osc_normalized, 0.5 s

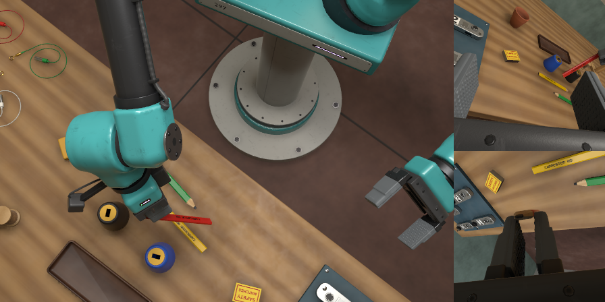R 667 -36 979, 20 41 -89, -52 -73 -45, 14. L 519 332 1002, 90 -39 -19, -27 -84 48, 94. Camera 717 118 1755, -24 -11 -96, -43 90 0

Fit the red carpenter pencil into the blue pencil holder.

[0.232, -0.004, 0.107, -0.284, -0.305, 0.354, 1.00, 0.000, 0.000, 0.000, 0.000, 0.000, 0.000, -1.00]
